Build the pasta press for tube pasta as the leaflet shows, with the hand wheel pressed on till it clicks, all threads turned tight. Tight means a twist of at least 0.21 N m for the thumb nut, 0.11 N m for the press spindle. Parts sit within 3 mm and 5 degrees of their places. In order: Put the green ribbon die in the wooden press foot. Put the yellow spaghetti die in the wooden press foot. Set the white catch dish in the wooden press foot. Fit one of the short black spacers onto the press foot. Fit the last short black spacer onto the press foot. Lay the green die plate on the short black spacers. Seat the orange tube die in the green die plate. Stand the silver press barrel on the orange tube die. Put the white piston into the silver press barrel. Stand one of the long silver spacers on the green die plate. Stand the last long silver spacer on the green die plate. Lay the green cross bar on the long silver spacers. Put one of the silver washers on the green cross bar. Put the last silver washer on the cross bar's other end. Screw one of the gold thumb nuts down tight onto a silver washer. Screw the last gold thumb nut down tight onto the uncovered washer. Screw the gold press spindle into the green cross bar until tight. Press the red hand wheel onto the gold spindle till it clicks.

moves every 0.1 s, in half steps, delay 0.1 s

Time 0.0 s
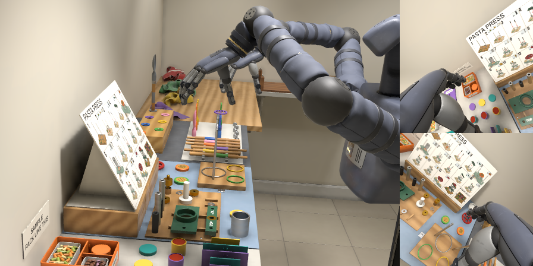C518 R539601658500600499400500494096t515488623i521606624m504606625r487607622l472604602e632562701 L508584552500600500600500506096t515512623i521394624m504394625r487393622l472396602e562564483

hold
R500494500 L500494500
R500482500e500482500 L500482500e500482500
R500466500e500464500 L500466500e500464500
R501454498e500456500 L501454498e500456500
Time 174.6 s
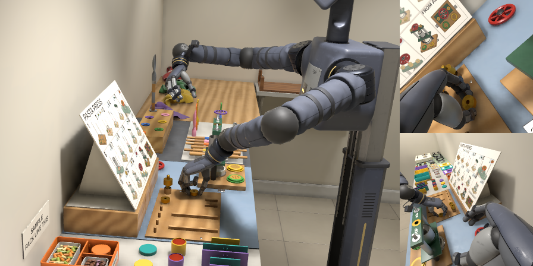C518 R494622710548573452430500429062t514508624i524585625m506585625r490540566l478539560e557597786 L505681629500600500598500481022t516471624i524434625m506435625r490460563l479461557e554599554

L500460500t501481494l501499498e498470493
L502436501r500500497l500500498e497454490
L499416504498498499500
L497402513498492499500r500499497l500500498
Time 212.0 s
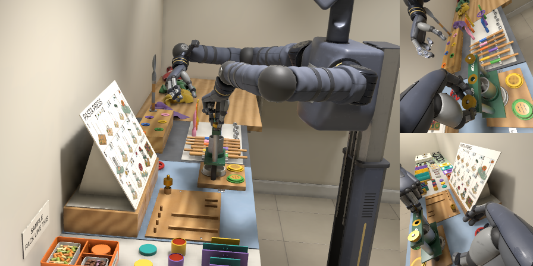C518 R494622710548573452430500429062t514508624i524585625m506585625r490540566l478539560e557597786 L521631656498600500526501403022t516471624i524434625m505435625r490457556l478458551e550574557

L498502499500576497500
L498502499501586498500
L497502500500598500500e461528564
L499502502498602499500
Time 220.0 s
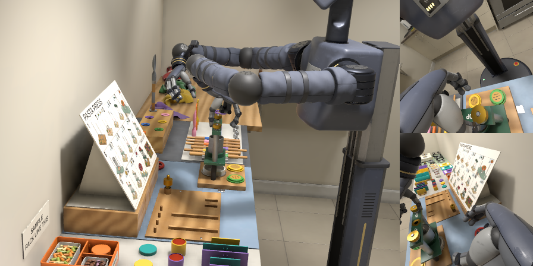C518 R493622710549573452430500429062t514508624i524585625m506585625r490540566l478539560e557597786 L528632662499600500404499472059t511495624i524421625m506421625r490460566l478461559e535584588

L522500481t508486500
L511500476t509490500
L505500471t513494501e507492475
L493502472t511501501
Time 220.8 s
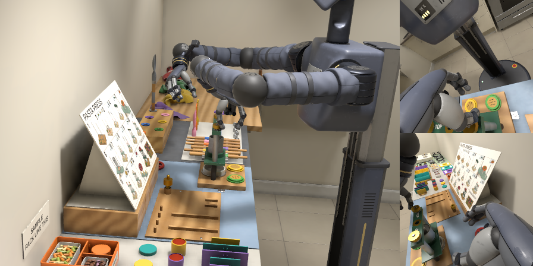C518 R494622710548573452430500429062t514508624i524585625m506585625r490540566l478539560e557597786 L530632656499600500404499472041t522476623i524421625m506421625r490460566l478461559e536584582

L479502514t494511501
L484500521t492509500
L493500525t490505500
L503500525t489501500
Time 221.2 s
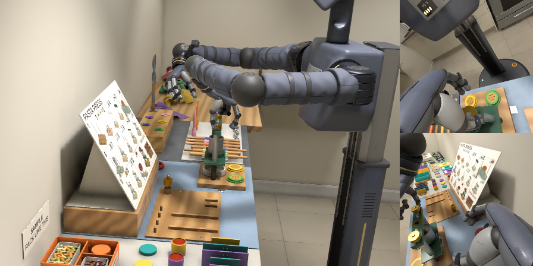C518 R494622710548573452430500429062t514508624i524585625m506585625r490540566l478539560e557597786 L526632657500600500404499471054t523490625i524421625m506421625r490460566l478461559e535584585

L509500524t491497500
L499500522t493493500
L485500516t498492500
L478500499t502495500
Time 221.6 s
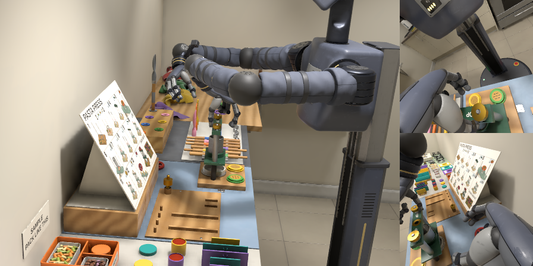C518 R494622710548573452430500429062t514508624i524585625m506585625r490540566l478539560e557597786 L526632663499600500404499472055t511491625i524421625m506421625r490460566l478461559e534584589

L480500480t504498500e502494491
L489500469t504499500e504490478
L497498468e506494472
Re500500500 L503498480
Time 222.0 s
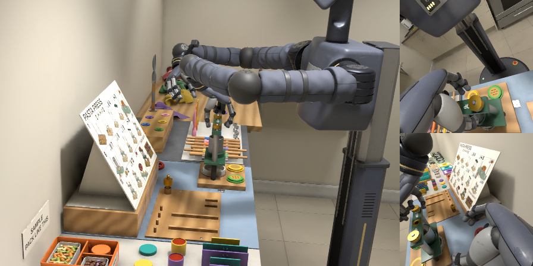C518 R493622710548573452430500429062t514508624i524585625m506585625r490540566l478539560e557597786 L522632660500600500404500472050t514486625i524421625m506421625r490460566l478461559e534583589

L500500493
hold
hold
L494500501501496498500t500496500i500504501m500504501
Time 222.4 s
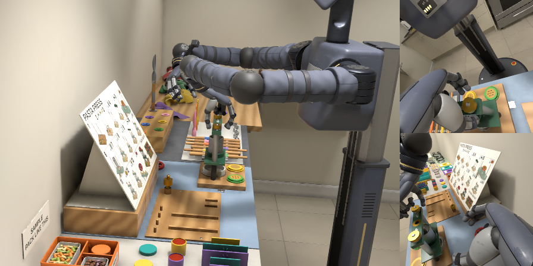C518 R494622710548573452430500429062t514508624i524585625m506585625r490540566l478539560e557597786 L522633657500600500404499472050t515486625i524421625m506421625r490460566l478461559e535583586

L490500497501486498500t500495500i500505501
L492500497501458498500t500495500i500505500m500505500
L498500499500430500500t500495500i500505500m500505500
L501500498500410500500t500498499i500503499m500502499
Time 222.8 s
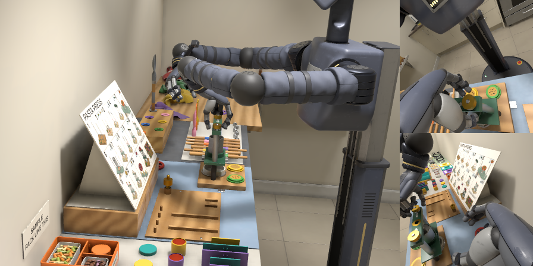C518 R493622710548573452430500429062t514508624i524585625m506585625r490540566l478539560e557597786 L520633657500600500410501457041t515481625i524425626m506425626r490460566l478461559e536584583

L502498497500398500500t501489498i499507499m500506499r500500498l501500499e538488411
L502498497500396500500t500497499i500503499m500502499r500500499l501500500
L503498500502398501500t501489498i499506499m500506499r500500498l500500498
L502498501502408501500t499504501i500498501m500498501r500500501l500500501e535446448
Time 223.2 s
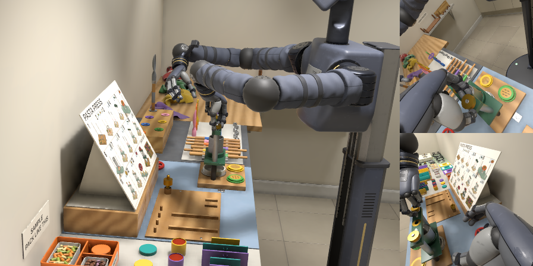C518 R494622710548573452430500429062t514508624i524585625m506585625r490540566l478539560e557597786 L521633656500600499462500408028t516473623i524431625m506431625r490460565l479461559e543582566

L502498501502420501500i500497501m500498501l500500501
L502500501500428500500t500505502i500496501m500497501e516438489
L502500501501432498500t500502501i500499500
L502500501501434498500e503488500
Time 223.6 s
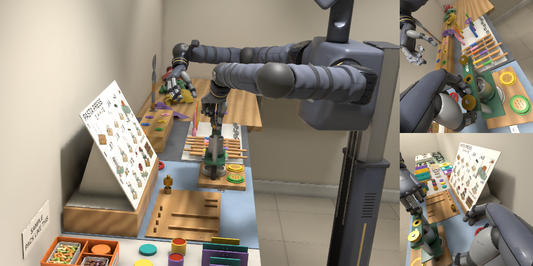C518 R494622710548573452430500429062t514508624i524585625m506585625r490540566l478539560e557597786 L521633657500600500524500403033t514477624i524429626m506429625r490460566l479461560e549570559

L502500501500432500500e494534498
L500500500500420500500e483572509
L497498500500406500500
L497498500500404503500
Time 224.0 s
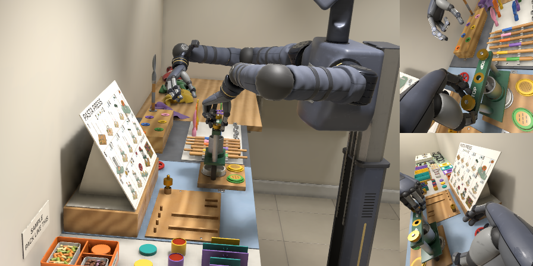C518 R494622710548573452430500429062t514508624i524585625m506585625r490540566l478539560e557597786 L521633657501600500570500429034t514478625i523429626m506429626r490460566l479461560e548575559

L499498504500414503500
L500500503499444502500
L500500500498478499500
L500500497498494499500
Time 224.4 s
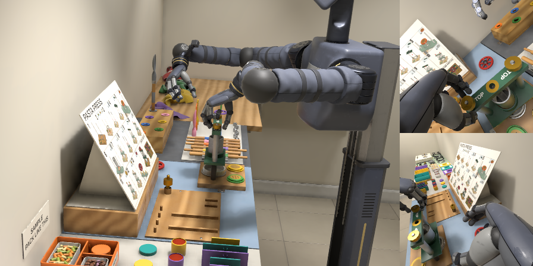C518 R494622710548573452430500429062t514508624i524585625m506585625r490540566l478539560e557597786 L521632657499600501598501481034t514478625i523429626m506429626r490460566l479461560e541578571

hold
hold
L500500500498504499500t501495500i500503500m500503500
L501500498498508499500t501493500i500506500m500506500
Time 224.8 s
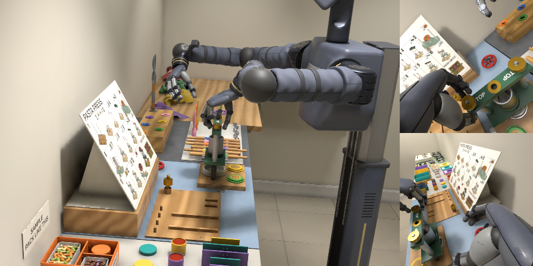C518 R494622710548573452430500429062t514508624i524585625m506585625r490540566l478539560e557597786 L521632657499600500599501483034t514478625i523429626m506429626r490460566l479461560e540578572

L500500497500514500500t500493500
L500500497500522500500t500499500i500506500m500506500
L501500498500536500500t500493498i500503499m500502499
L501500498500552500500t501484495i499507498m500505497r500500497l500500498
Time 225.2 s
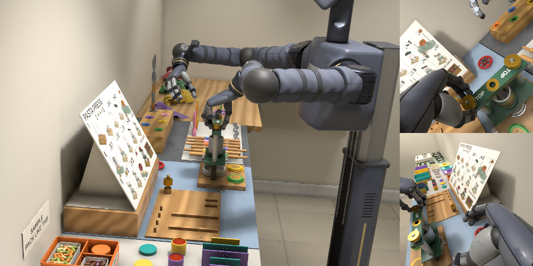C518 R494622710548573452430500429062t514508624i524585625m506585625r490540566l478539560e557597786 L521632657500600500596500473025t515473625i524434626m506434626r490460566l479461560e542578569

L501500498500564500500t502476492i498510497m499509496l501500497
L501500498501568498500t501476492i498511496m499510496r500500497
L500500500501570498500i498513496m500511496r500500497l501499497e523492467
L500500500500572500500r500500497
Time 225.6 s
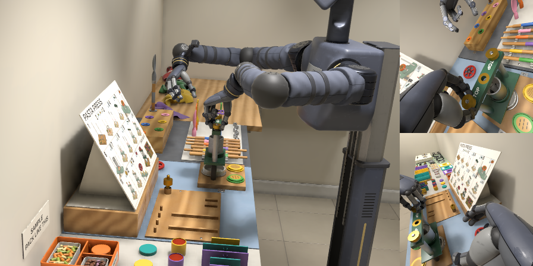C518 R494622710548573452430500429062t514508624i524585625m506585625r490540566l478539560e557597786 L521633656500600499575500433022t516470624i524434626m505434625r490460563l479461557e547578560

L498498499500572500500r500500497l500500498
L500498500500572500500r500500497l500500498
L500500500502572501500
L500500500502570501500r500499497l500499498
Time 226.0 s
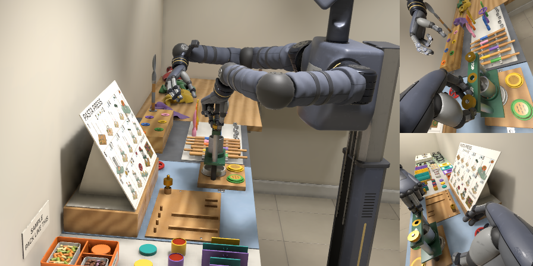C518 R494622710548573452430500429062t514508624i524585625m506585625r490540566l478539560e557597786 L521633656500600499529499404022t515471624i524434625m506435625r490460560l479460554e549578557

L500498500500566500500
L500498500500558500500
L501498498500534500500r500499499l500499499
L501498498500512500500
